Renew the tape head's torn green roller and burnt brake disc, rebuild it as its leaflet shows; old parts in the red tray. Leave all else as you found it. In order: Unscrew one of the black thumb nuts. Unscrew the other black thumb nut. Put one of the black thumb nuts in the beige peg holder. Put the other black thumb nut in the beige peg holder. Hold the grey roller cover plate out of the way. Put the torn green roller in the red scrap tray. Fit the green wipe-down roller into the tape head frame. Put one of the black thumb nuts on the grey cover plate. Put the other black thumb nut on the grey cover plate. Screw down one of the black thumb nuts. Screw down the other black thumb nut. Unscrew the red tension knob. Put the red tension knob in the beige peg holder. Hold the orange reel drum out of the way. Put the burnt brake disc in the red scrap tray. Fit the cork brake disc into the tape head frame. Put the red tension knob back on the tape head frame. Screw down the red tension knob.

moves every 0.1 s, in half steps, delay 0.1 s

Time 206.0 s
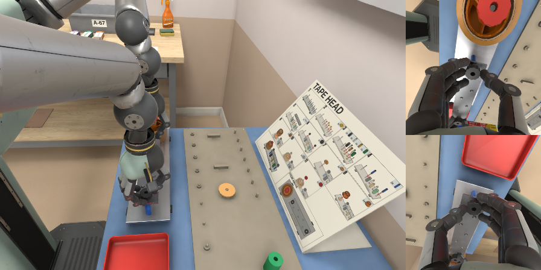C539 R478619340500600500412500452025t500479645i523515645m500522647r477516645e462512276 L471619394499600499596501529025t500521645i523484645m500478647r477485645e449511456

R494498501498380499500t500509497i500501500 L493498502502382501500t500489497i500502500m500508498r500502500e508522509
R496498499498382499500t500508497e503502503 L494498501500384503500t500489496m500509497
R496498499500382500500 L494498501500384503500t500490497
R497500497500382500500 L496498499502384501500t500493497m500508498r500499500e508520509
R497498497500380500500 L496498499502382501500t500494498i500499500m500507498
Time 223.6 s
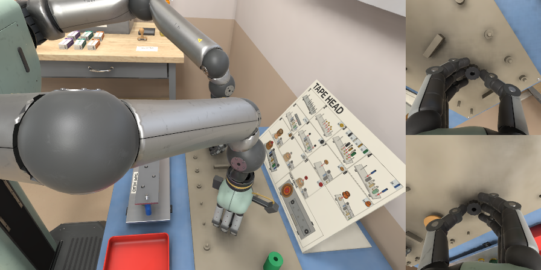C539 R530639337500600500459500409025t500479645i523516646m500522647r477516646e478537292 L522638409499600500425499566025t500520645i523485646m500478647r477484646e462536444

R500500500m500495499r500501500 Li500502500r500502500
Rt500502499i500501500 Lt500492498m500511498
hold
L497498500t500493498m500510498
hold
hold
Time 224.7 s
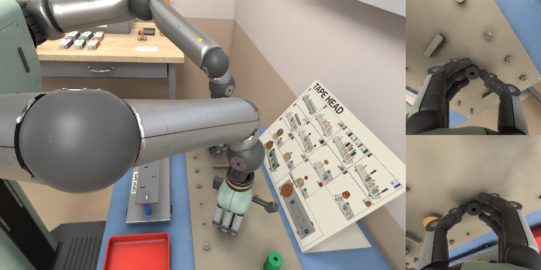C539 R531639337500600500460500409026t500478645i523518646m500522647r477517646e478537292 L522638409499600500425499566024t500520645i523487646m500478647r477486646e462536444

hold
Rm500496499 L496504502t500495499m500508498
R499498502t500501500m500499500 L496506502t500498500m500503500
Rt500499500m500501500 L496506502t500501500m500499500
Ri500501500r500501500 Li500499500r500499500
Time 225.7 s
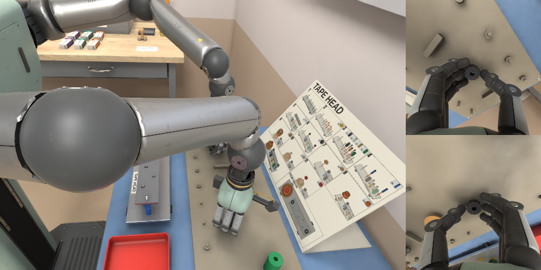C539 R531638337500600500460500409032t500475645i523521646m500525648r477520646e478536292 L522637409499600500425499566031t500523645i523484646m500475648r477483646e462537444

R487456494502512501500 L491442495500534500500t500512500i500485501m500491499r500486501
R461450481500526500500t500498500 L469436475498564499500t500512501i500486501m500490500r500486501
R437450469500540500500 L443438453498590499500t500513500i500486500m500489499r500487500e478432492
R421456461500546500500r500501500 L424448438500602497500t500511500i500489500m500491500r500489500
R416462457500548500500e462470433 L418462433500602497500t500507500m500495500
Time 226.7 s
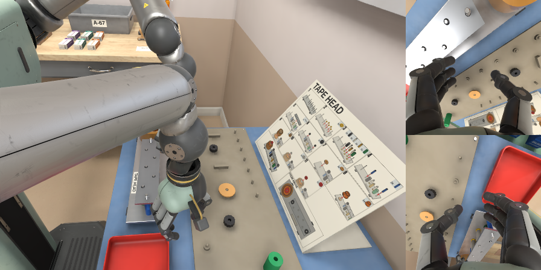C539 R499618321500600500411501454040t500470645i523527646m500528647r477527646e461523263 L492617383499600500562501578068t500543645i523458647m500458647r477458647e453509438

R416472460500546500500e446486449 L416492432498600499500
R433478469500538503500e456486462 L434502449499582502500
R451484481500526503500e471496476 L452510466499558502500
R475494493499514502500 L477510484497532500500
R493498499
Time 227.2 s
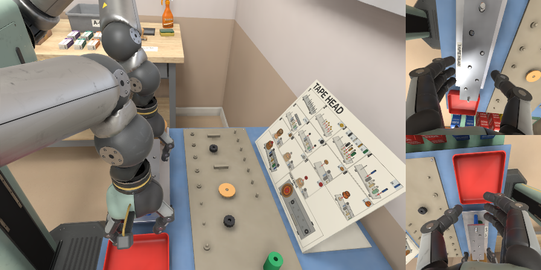C539 R482612312500600500401501485040t500470645i523527646m500528647r477527646e448521250 L475617369499600500598501518068t500543645i523458647m500458647r477458647e449502427

hold
hold
hold
hold
hold
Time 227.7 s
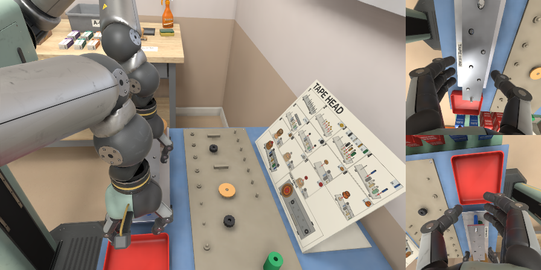C539 R481612312500600500401500487040t500470645i523527646m500528647r477527646e447521249 L475617368499600499599501513068t500543645i523458647m500458647r477458647e449502427

R496498502
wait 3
Rt500498501i500505501m500502501r500504501
Rt500487504i500519503m500513503r500519503
Rt500474504i500547500m500529503r500546499
Rt500463501i500559490m500539500r500559490
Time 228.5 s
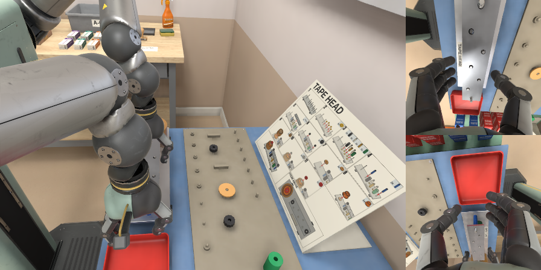C539 R481612312500600500401500487052t500465647i523537649m500535649r477538649e447521249 L475617368499600499599501514068t500543645i523458647m500458647r477458647e449502427

Rt500465498i500549486m500534497r500549486
Rt500476496i500528486r500530486
Rt500486496i500513491r500513491
Rt500493497i500511491r500511491
hold
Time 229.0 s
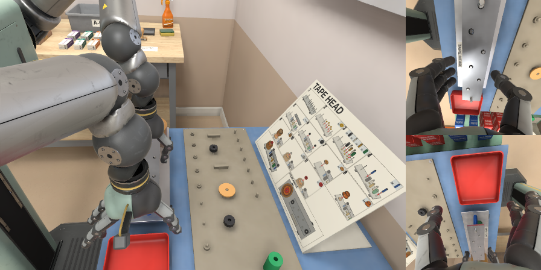C539 R481612312500600500401500487126t500428646i523595635m500573647r477595635e447521249 L475617368499600499599501514068t500543645i523458647m500458647r477458647e449502427

Ri500505496r500505496 L497506503
Ri500503498r500502498 L499518502
Rt500499500 L500526500
L502528501501500498500
Rr500501500 L500522503
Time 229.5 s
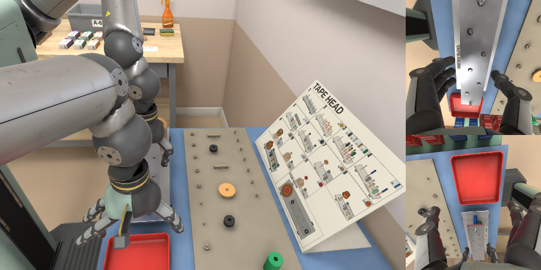C539 R481612312500600500401500487126t500424645i523603629m500573647r477602629e447521249 L475621368499600500599501514068t500543645i523458647m500458647r477458647e450505426

hold
hold
hold
hold
Rt500502500m500499500 Lt500498500i500502500m500502500r500502500
R499498502500498500500t500506500m500495500 Lt500495500i500505500m500505500r500505500
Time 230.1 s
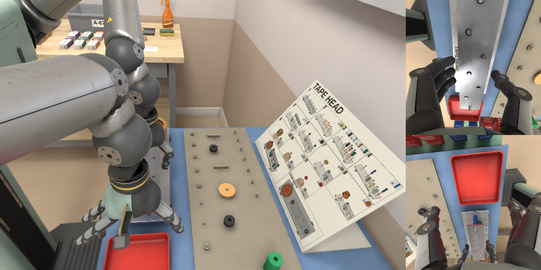C539 R481612312500600500401500487126t500424645i523603629m500573647r477603629e447521249 L475624368499600500599501514068t500543645i523458647m500458647r477458647e451506425

Rt500509500m500492500 Lm500508500
R497498500500500500500t500510500m500490500 Lt500495500i500505500m500505500r500505500
Rt500511500m500490500 Lt500495500i500505500m500505500r500505500
Rt500509500m500489500 Lt500495500i500505500m500504500r500505500
Rt500507500m500490500 Lt500498500i500501500m500502500r500501500
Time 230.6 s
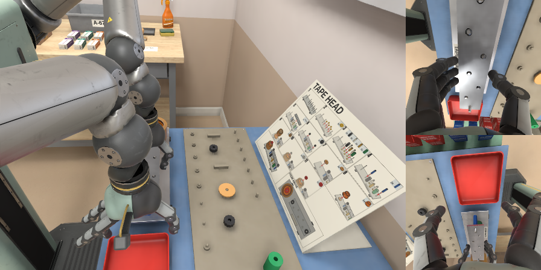C539 R481612312500600500401500487106t500437645i523603629m500561647r477603629e447521249 L475624368499600500599501514055t500538645i523465647m500465647r477465647e451506425

Rt500506499m500490499 Lt500492498i500503499m500504499r500503499
Rt500506499m500490499 Lt500485497i500507499m500508499r500507499
Rt500507500m500489500 Lt500480495i500510498m500510498r500510498
Rt500508500m500489500 L499488502
Rt500508500m500488500 L497476503t500481495i500511498m500512498r500511498
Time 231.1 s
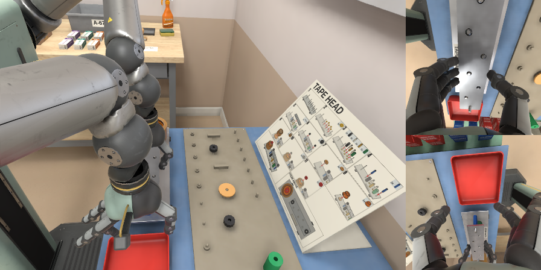C539 R481612312500600500401500487084t500445645i523603629m500547646r477603629e447521249 L475624368499600500599501514051t500535645i523466646m500466647r477466646e451506425

Rt500509500m500488500 L497468503t500482496
Rt500509500m500489500 L499460502t500483496i500510498m500511498
Rt500509500m500495500 L499444502t500484497i500509499r500509499
Rt500508500m500496500 L502432504t500485497m500510498e472464509
Rt500509500 L521446522e479472514
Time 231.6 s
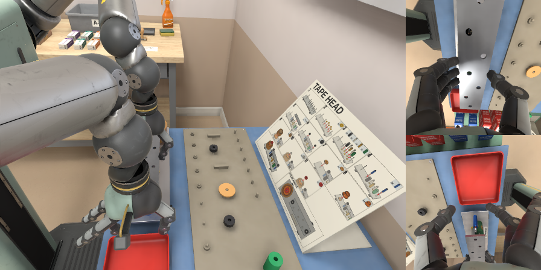C539 R481612312500600500401500487057t500457645i523603629m500531647r477603629e447521249 L475613368499600500599501514051t500535645i523466646m500466647r477466646e448501427

R496498505t500510500 L546470542t500485497i500508499m500509499e492490519
R494500521t500502499i500499501m500495499 L563502556r500508499
R491504539t500508498i500497503m500486496r500497502 L570526560
R488508562t500502500i500499500m500501500r500499500 L570540562t500486497
R484510580t500503500m500500501r500501499 L569542561
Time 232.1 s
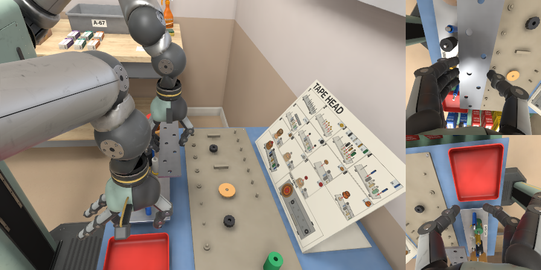C539 R480613317500600500401500487039t500466644i523602630m500523645r477601631e450520252 L490611381499600500599501514051t500535645i523466647m500466647r477466647e447500432

R478512588t500502501i500502498m500508502e550482572 L569544561e537560527
R476512589m500504501 L567542560e542576537
R479512589t500501500 L566544561e537574530
R481514583 L566544561e531572522
R485512565 L566542559e529574516
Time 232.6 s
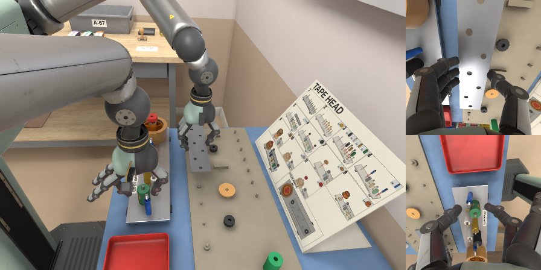C539 R475617340500600499401500487043t500469645i523603629m500529647r477603629e462516271 L509624397498600500599502513051t500535645i523466647m500466647r477466647e456516440

R486510545 L563540556e525570507
R492506522 L550532546e519558502
R495502506 L535524533
L517510517
Lt500487498i500507499r500507499
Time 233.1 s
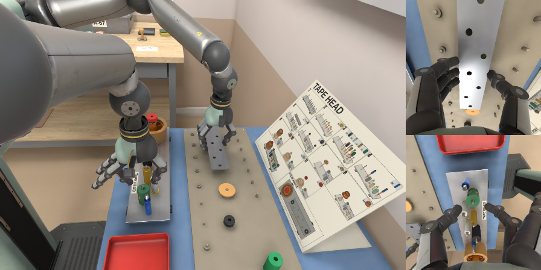C539 R473619349500600500401500487043t500469645i523603629m500529647r477603629e467516281 L523633409498600500599502513051t500535645i523466647m500466647r477466647e462532442

hold
hold
hold
hold
R500500500
hold
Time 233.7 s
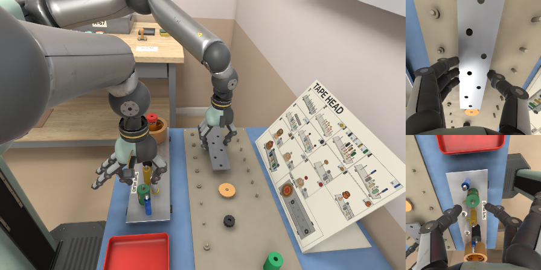C539 R473619349500600500401500487043t500469645i523603629m500529647r477603629e467516281 L523633409499600500599501513051t500535645i523467647m500467647r477466647e462532442

Lm500507498
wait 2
R497516500 Lm500508499
R497536500
R496544502
R499540502
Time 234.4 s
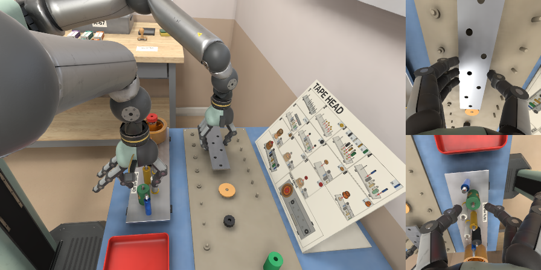C539 R473623349500600500401500487043t500469645i523603629m500529647r477603629e469519282 L523633409499600500599501513051t500535645i523467647m500467647r477466647e462532442

R497524500
R497508500
hold
hold
Rt500501500m500498500
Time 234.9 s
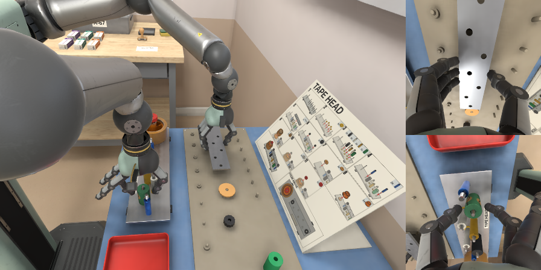C539 R473629349500600500401500487043t500469645i523603629m500529647r477603629e471522283 L523633409499600500599501513051t500535645i523467647m500467647r477466647e462532442

Rt500505500m500495500
hold
Rt500505500m500495500
Rt500505500m500495500
Rt500505500m500495500
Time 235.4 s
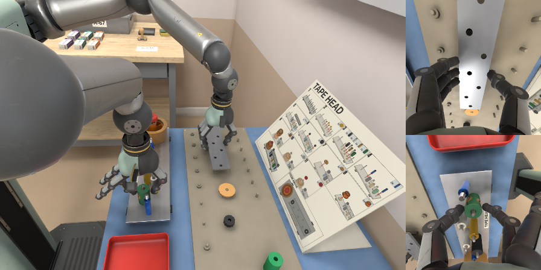C539 R473629349500600500401500487033t500473645i523603629m500524647r477603629e471522283 L523633409499600500599501513051t500535645i523467647m500467647r477466647e462532442

Rt500501500m500499500
Rt500503499i500498502m500493498r500498502
Rt500507497i500494505m500487495r500494505
R497494500t500510497m500483494
R496476502i500494505m500485495r500494505
R496452502t500510497i500494505m500485495r500494505
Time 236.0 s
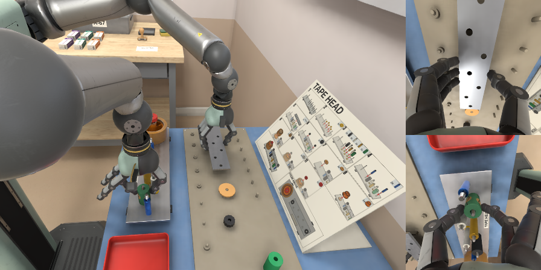C539 R473628349500600500401500487027t500476644i523599632m500521646r477599633e471522283 L523633409499600500599501513051t500535645i523467647m500467647r477466647e462532442

R497436500i500494505r500494505
R497428500i500493505r500493505e475458490
R497426500i500494504e474456491
R497424500e474462491
R498424499i500496502r500497502e473466489
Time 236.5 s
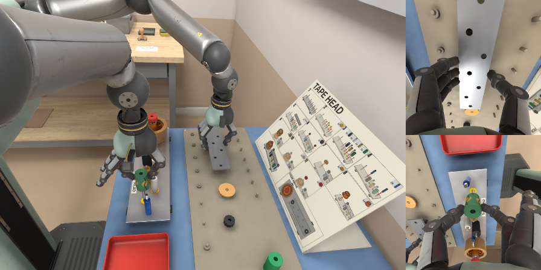C539 R473612349500600500401500487027t500476644i523590639m500520646r477590639e465513280 L523633409499600500599501513051t500535645i523467647m500467647r477466647e462532442

R500432490i500496502r500496502e474472484
R513474459i500496502e479496462
R525520425i500495503e484526441
R528550412i500495502r500496502e489544434
R528564415e491550438
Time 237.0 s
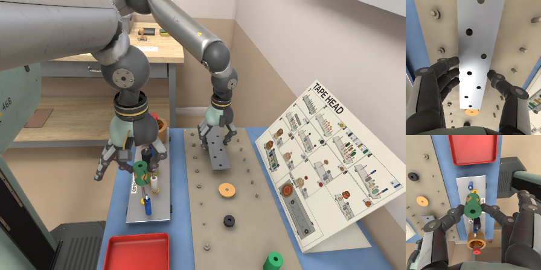C539 R476602340500600500401500487027t500476644i523584642m500520646r477585642e458510271 L523633409499600500599501513051t500535645i523467647m500467647r477466647e462532442

R526572418r500496502e492552447
R522570425i500497501r500496502e491550451
R517558444e495540468
R512546460
R505524481
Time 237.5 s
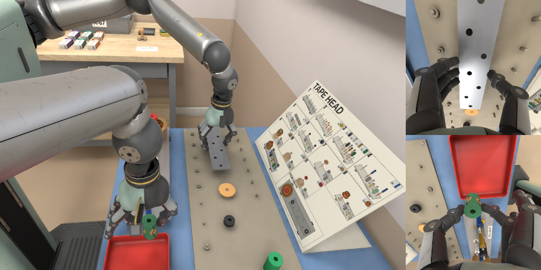C539 R483621319499600500401499487027t500476644i523578645m500520646r477580644e455523256 L523633409499600500599501513051t500535645i523467647m500467647r477466647e462532442

hold
hold
hold
hold
hold
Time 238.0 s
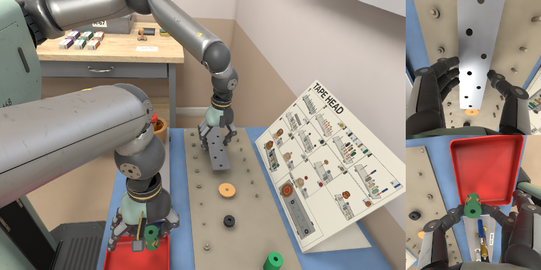C539 R484624317500600500401500487027t500476644i523578645m500520646r477579645e455525255 L523633409499600500599501513051t500535645i523467647m500467647r477466647e462532442

R497496503
hold
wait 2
R497514500
R497532500
R499540502
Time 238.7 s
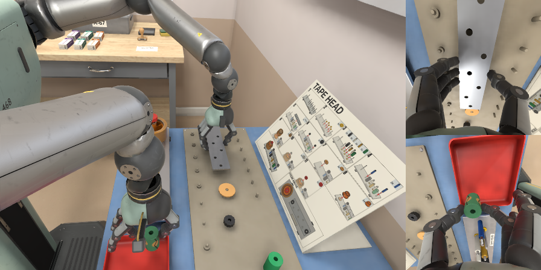C539 R484626317500600500401500487027t500476644i523578645m500520646r477579645e455525255 L523633409499600500599501513051t500535645i523467647m500467647r477466647e462532442

R499538502
R497528500
R496516502
hold
hold
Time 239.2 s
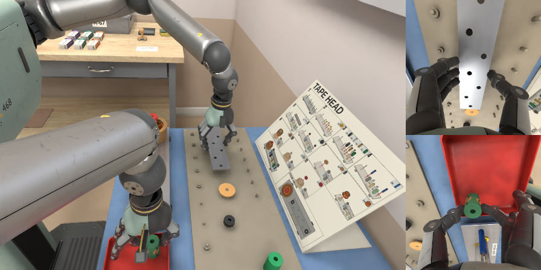C539 R484634317500600500401500487027t500476644i523578645m500520646r477579645e458530256 L523633409499600500599501513051t500535645i523467647m500467647r477466647e462532442

R499498502
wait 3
Rt500505499m500493498
Rt500499500m500499500
Rm500501500
Rt500499500
Rt500499500m500501500
R499496502t500499500
R497486500t500495500i500502499m500505500r500502499
R496474502t500494500i500512494m500507500r500512493
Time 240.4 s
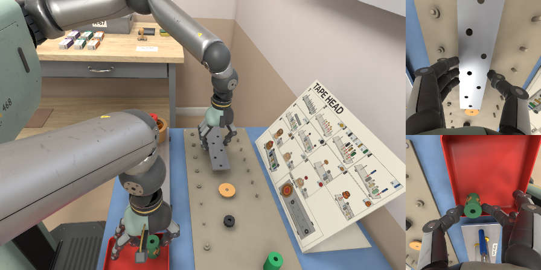C539 R484634317500600500401500487031t500474645i523578645m500523646r477579645e458530256 L523633409499600500599501513051t500535645i523467647m500467647r477466647e462532442

R497462503t500495500i500517491m500506500r500516490
R503456500t500498500r500516489e492476504
R533456498i500513491r500513491e498476509
R563460495i500509493r500509493e509480520
R587474491i500507494e520488532
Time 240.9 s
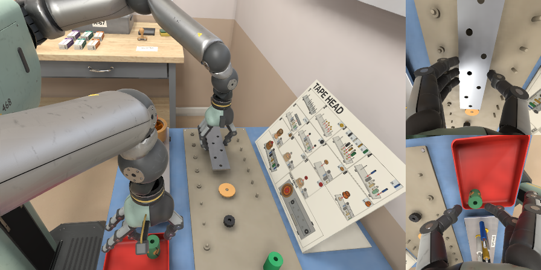C539 R487625317500600500401500487043t500469645i523595636m500529646r477597634e456525255 L523633409499600500599501513051t500535645i523467647m500467647r477466647e462532442

R597488489e528494538
R598498490i500502498e533500542
R597500491i500503497r500501499e536502550
R596502490
R596502490
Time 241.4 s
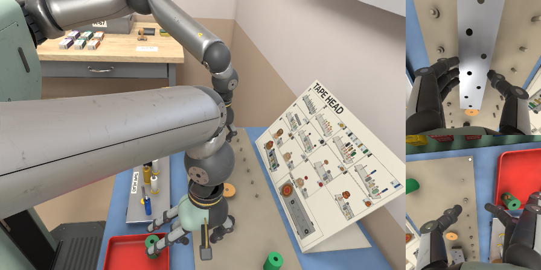C539 R513622314499600500401499487043t500469645i523600632m500529646r477602630e463523265 L523633409499600500599501513051t500535645i523467647m500467647r477466647e462532442

R596504490
R596504490
R596504490500502497500
R593504490
R573504493
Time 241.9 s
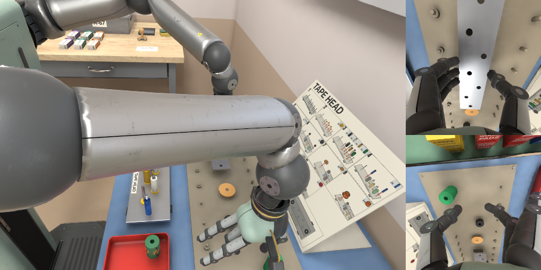C539 R540624311499600500401499487043t500469645i523600631m500529646r477603629e473528284 L523633409499600500599501513051t500535645i523467647m500467647r477466647e462532442

R553502495
R527498499
hold
R496498499
hold
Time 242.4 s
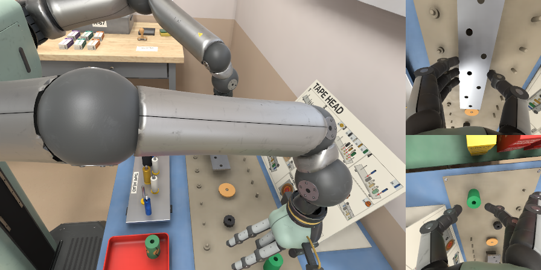C539 R553625310500600500401500487043t500469645i523600631m500529646r477603629e478535298 L523633409499600500599501513051t500535645i523467647m500467647r477466647e462532442

hold
hold
R494498501
hold
hold
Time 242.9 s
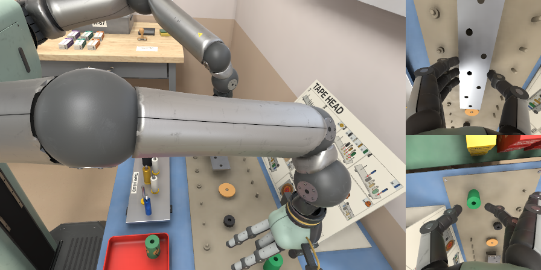C539 R553625309500600500401500487043t500469645i523600631m500529646r477603629e478535297 L523633409499600500599501513051t500535645i523467647m500467647r477466647e462532442

R494498501
hold
hold
R494514501
R493528502
R494536501
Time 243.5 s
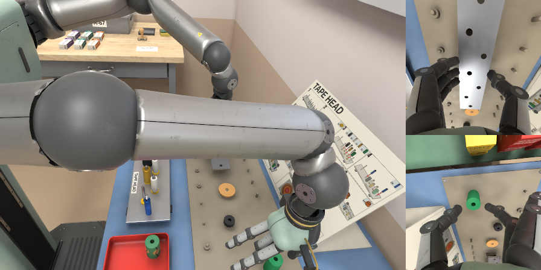C539 R553627309500600500401500488043t500469645i523600631m500529646r477603629e478535297 L523633409499600500599501513051t500535645i523467647m500467647r477466647e462532442

R494534501
R496520502
hold
hold
hold
hold
